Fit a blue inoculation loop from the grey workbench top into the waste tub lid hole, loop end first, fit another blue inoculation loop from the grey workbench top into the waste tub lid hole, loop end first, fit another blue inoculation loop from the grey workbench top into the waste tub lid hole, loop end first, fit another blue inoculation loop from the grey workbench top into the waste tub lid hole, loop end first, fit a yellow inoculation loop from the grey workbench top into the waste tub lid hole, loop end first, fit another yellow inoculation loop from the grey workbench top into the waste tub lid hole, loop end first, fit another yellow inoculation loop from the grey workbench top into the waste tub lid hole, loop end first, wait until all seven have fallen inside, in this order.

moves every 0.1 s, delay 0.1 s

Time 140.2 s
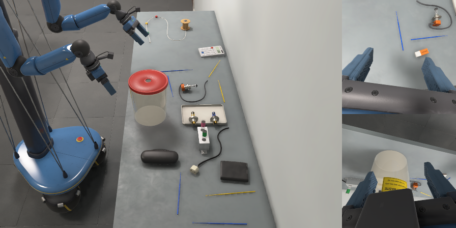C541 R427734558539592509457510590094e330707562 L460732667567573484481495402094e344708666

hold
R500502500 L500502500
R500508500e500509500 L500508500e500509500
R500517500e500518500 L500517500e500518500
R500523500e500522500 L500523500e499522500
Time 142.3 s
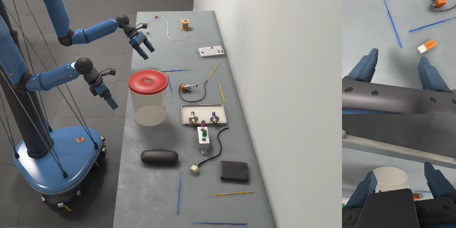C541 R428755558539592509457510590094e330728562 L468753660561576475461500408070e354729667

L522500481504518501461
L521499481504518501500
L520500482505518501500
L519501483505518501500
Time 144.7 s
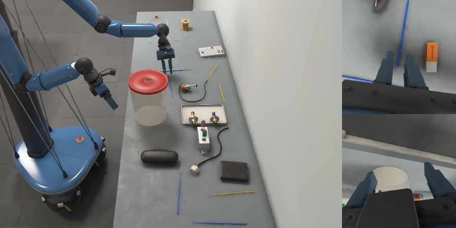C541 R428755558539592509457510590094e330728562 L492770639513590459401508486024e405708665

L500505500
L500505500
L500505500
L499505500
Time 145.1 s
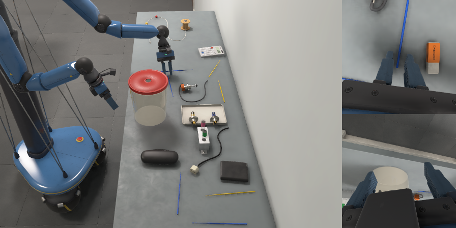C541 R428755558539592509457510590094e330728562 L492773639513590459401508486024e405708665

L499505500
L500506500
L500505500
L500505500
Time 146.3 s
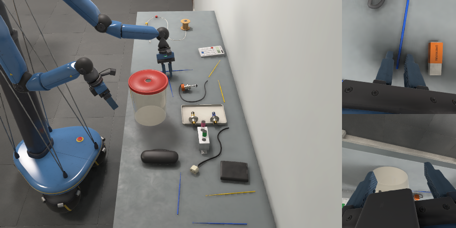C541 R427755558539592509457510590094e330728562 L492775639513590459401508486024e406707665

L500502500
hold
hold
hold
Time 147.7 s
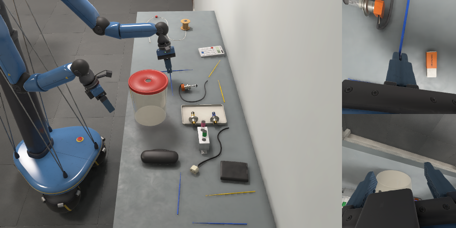C541 R423754549538592505450516585094e328728561 L495761632520594472402519495003e404708659

R487497476494494501500 L507455478515507493500
R487497476494494502500 L506456478515507493500
R486497475493494502500 L505455478515506493500
R486497475493494501500 L505453478515506492500
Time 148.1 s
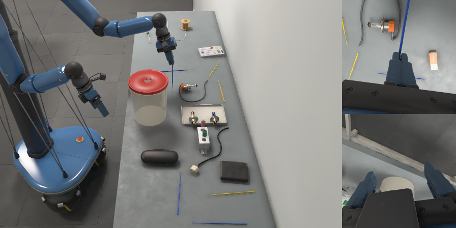C541 R417752539535594499442522578094e326728560 L498741622528596491405529511003e407704649

R486497475493494502500 L505454478515506492500
R486497476493494502500 L505453478515506492500
R487496476494494502500 L505453479514506491500
R487496476494495502500 L504452479514506491500
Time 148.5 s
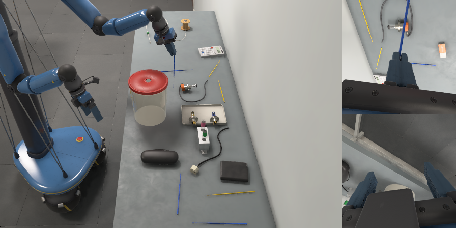C541 R412751529534594493435528571094e324728560 L500723613538592507410535525003e410697638

R487496476493495502500 L502452479514506491500
R486497476493494502500 L501451479514506491500
R486496475494494502500 L498452478514506491500
R486496475494494502500 L495453477515506492500
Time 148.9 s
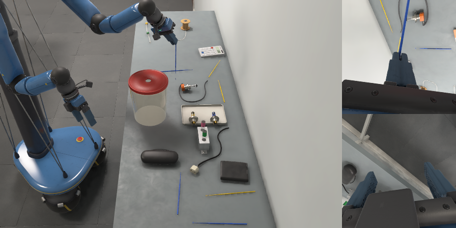C541 R405750517532594487428533561094e323728560 L501699603553582523419540543003e411689627

R486496476493494502500 L492456474515506493500
R486496476493494502500 L488461471515507494500
R486496476493495502500 L483470469516507496500
R487496475493495502500 L479478467516508498500
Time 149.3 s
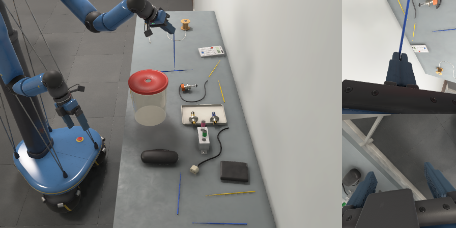C541 R399748506531593481421536550094e322728559 L498680592564569535428536560003e408681615

R487496476494494503500 L475487466516509500500
R486496476494494503500 L472495465516509502500
R487496478494495502500 L470503464515509503500
R489496481495495501500 L469507465515509503500
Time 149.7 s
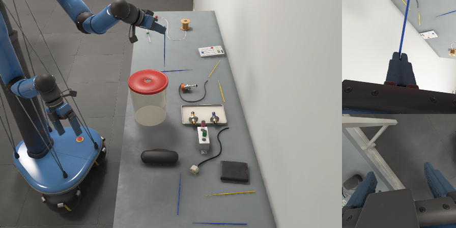C541 R393746495529592475416537539094e323728558 L487674576569559542438520576003e401677605

R490497483495496501500 L471507470513508502500
R492497486496497502500 L476505476510506501500
R495498493 L486503486506503501500
R499499498499500500500
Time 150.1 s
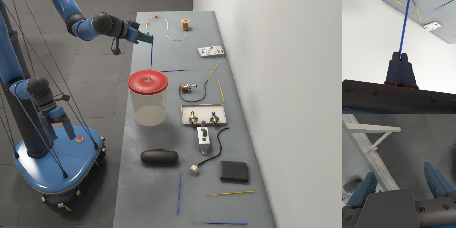C541 R389745488529591470413538531094e323728557 L475676563572553545447502585003e392677598

hold
hold
hold
hold
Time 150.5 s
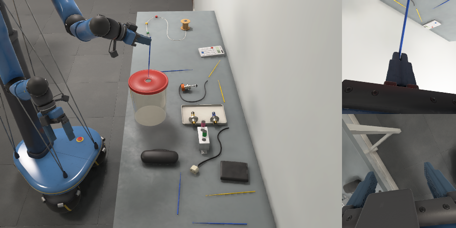C541 R389745487529591469413538531094e323728557 L474677562572552545447500585003e391677597

L498508499
L498519498500501500500
L497535498
L496548498
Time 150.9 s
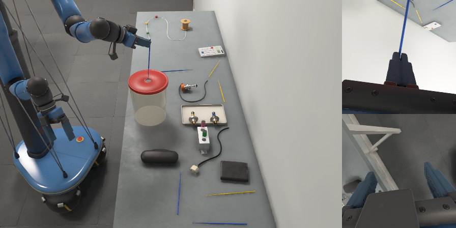C541 R389745487529591469413538531094e323728557 L473681561573552545448500585003e391679598

L496553498499500502500
L498554499497500504500
L499553500495500508500
L499550500493500511500
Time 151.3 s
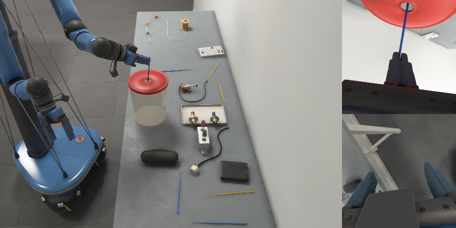C541 R389745487529591469413538531094e323728557 L472700561572554544448500585003e388686601

L499537500495500508500
L499523500498501503521
L499511499
hold
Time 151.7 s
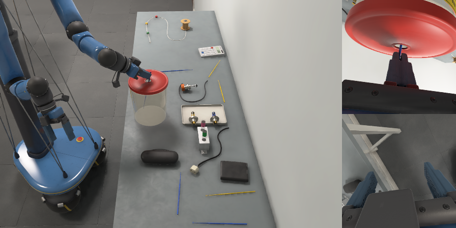C541 R389745487529591469413538531094e323728557 L472720561565565540448500585003e389688603

hold
hold
hold
hold
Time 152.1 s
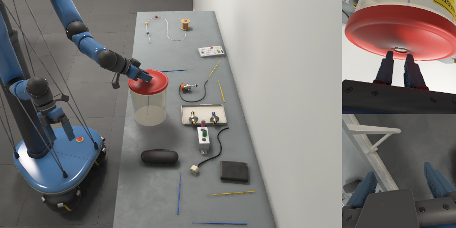C541 R389745487529591469413538531094e323728557 L472721560565565539448500586024e389688603

hold
hold
hold
hold
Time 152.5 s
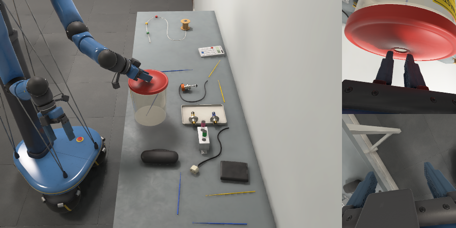C541 R389745487529591469413538531094e323728557 L472721560565565539448500585024e389688603

hold
hold
hold
hold
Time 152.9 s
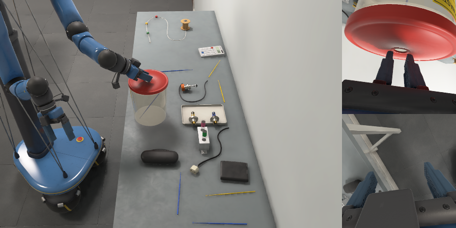C541 R389745487529591469413538531094e323728557 L472721560565565539448500585024e389688603

hold
hold
L507494518499500502500
L514488536499501503500
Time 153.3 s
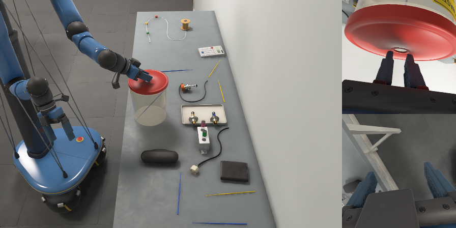C541 R389745487529591469413538531094e323728557 L472721560565565539448500585024e389688603

L516486546499502504500
L516487550498502505500
L514493552498503505500
L511501552499504505500
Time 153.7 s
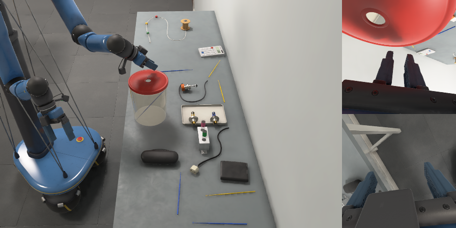C541 R389745487529591469413538531094e323728557 L477716576562569537450499587024e392698615

L508512550499505505500
L506520548499506506500
L504527546499507507500
L503532544499507506500
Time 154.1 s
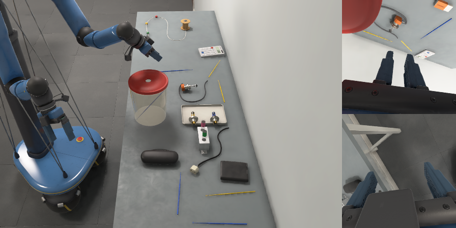C541 R389745487529591469413538531094e323728557 L482718598559575530457498590024e392708630

L502534542499507506500
L502535541499507506500
L502535541498507506500
L501535541497507506500
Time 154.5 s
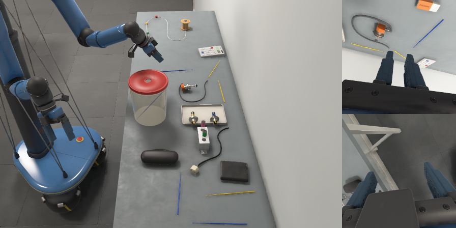C541 R389745487529591469413538531094e323728557 L483734619554582522469495595024e387716644

L501534541497506505500
L501534541497506505500
L500535541497507505500
L500534539496507505500
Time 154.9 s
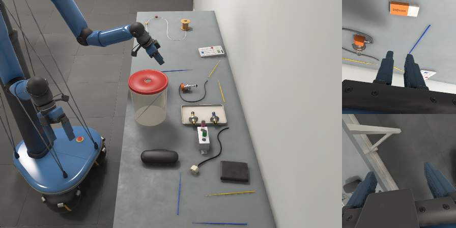C541 R389745487529591469413538531094e323728557 L484750638548587513479498598024e383721655

L499532533496506505500
L499527525497505504500
L498516514
L499505504
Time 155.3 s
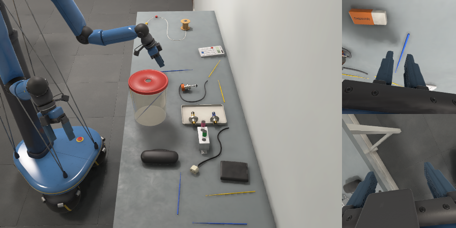C541 R389745487529591469413538531094e323728557 L484763651543590504487502599024e380722662

L500499500500500500500
hold
L500501500
L500513502
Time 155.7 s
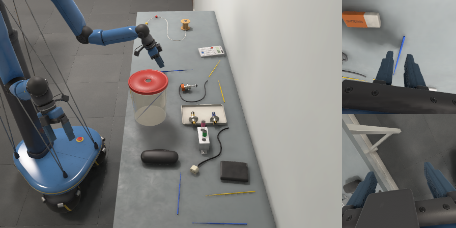C541 R389745487529591469413538531094e323728557 L483765653542591503489502599024e380722662

L500523503
L500522502
L500515501
L500508500
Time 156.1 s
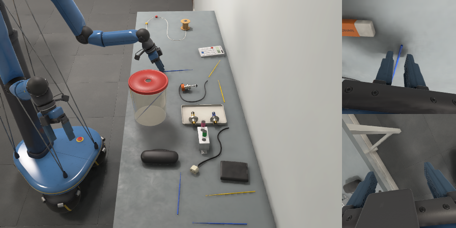C541 R389745487529591469413538531094e323728557 L484772654542591503489502599024e380723662

L500504500
hold
L500500500500500500476
hold
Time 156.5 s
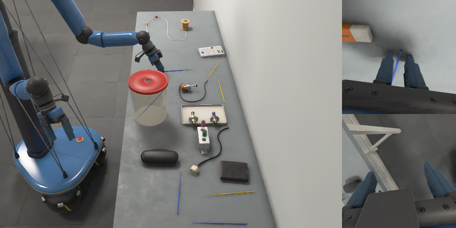C541 R389745487529591469413538531094e323728557 L484775654542591503489502599024e380723663

L500501500
hold
hold
hold
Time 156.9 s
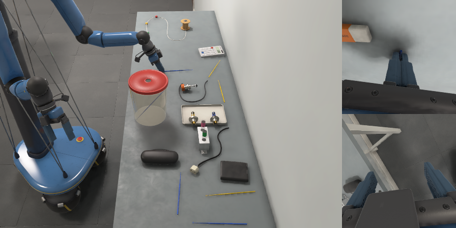C541 R389745487529591469413538531094e323728557 L484775654542591503489502599004e380723663

hold
R500500500
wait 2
L500489491497498503500
L501476482493495506500
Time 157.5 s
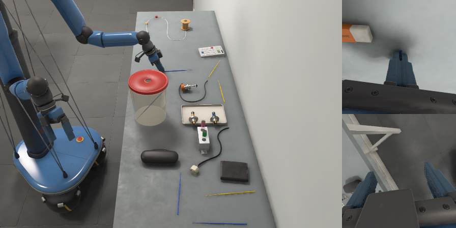C541 R388745487529591469413538531094e323728557 L484775654542591503489502599003e380723662

L503464476491493507500
L503459472489492508500
L503457469488491509500
L503457467488492510500
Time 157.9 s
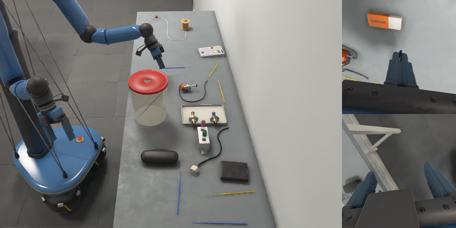C541 R389745487529591469413538531094e323728557 L484762644533594495479513597003e387719660

L502458466488492510500
L501459465488492510500
L501460464488492510500
L500460463487492510500
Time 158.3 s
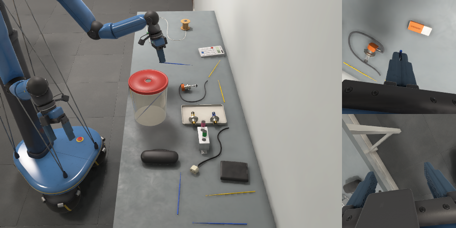C541 R389745487529591469413538531094e323728557 L485743629521596481464526590003e399712656

L500460463487492510500
L500460464488492511500
L500459464488492511500
L499458464488492511500
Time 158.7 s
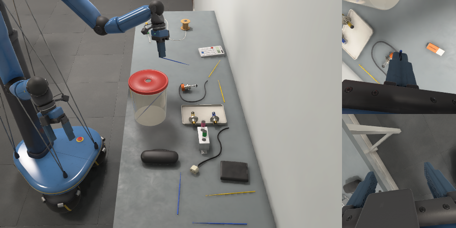C541 R389745487529591469413538531094e323728557 L485728615511594467450534580003e409703651

L499457466488493510500
L499457467489493510500
L498456468490493511500
L497455468490494511500
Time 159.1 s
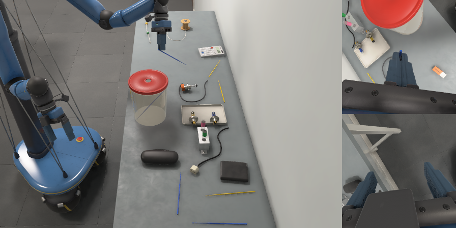C541 R389745487529591469413538531094e323728557 L485710600501588452436537567003e417693647

L495456468490494511500
L493456468490494512500
L491458468490494513500
L489462467491494514500
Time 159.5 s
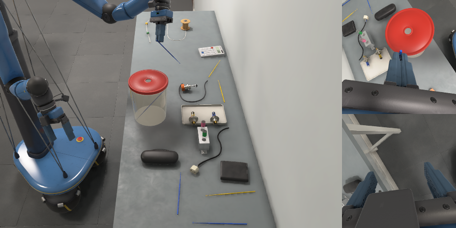C541 R389745487529591469413538531094e323728557 L483688584490578438422533553003e423682642

L486470467492495515500
L484478468492496516500
L483488469493497516500
L482497470494497516500
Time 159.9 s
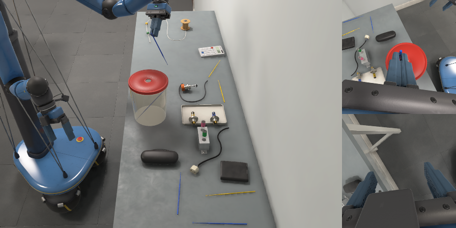C541 R389745487529591469413538531094e323728557 L477674569479566427412520543003e424675637

L482505472494497516500
L484511476494498514500
L490508486496499509500
L497502496
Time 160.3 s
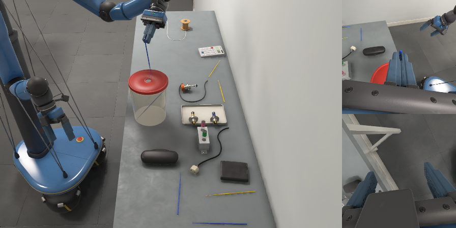C541 R389745487529591469413538531094e323728557 L470676557468553421408502539003e422677633

hold
hold
hold
L500509502
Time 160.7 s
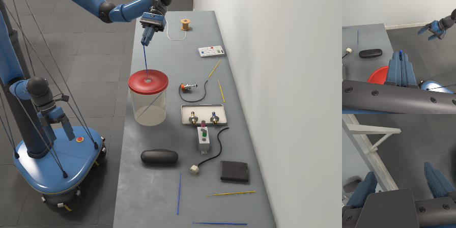C541 R389745487529591469413538531094e323728557 L469676556467551420408500538003e421678633

L500521503
L501536505
L502547505501500499500
L502553504503500499500
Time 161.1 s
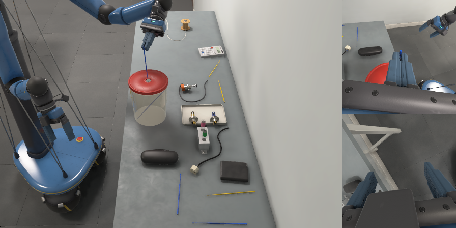C541 R389745487529591469413538531094e323728557 L469685557467551420408500538003e420682634

L501554502505500498500
L500553501509500496500
L500550500511499495500
L500536501508499496500
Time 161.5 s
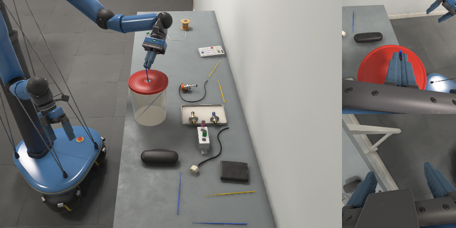C541 R389745487529591469413538531094e323728557 L470709558468558425408500539003e416687635

L500523502503500498520
L500511501
L500503501
hold
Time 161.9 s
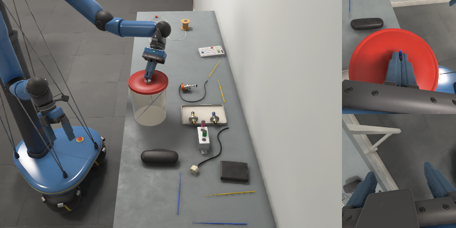C541 R389745487529591469413538531094e323728557 L470721558471564429408500538010e415689634

hold
hold
hold
hold
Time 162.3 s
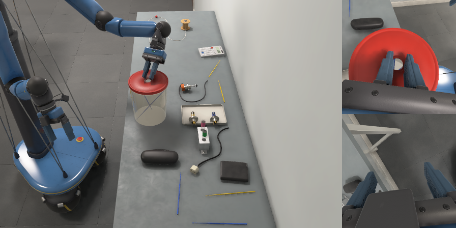C541 R389745487529591469413538531094e323728557 L470721559471564429408501538023e415689635

hold
hold
hold
L507495516503498498500
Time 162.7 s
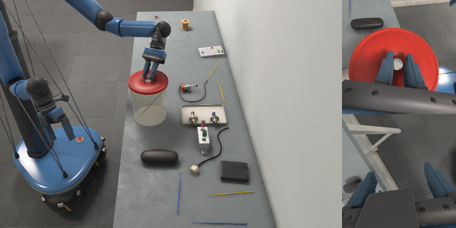C541 R389745487529591469413538531094e323728557 L470721559471564429408501538023e415689635

L515491533506496495500
L518489542508495493500
L518490544508494492500
L519495545508494492500
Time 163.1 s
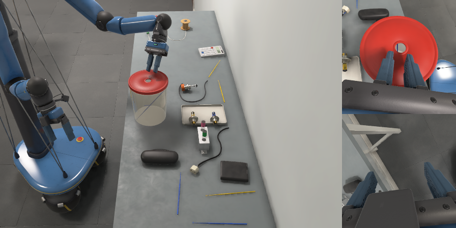C541 R389745487529591469413538531094e323728557 L475718570479571433406504534023e415692639

L518504545509494492500
L517514544509494491500
L516522542509494491500
L516526540508494491500
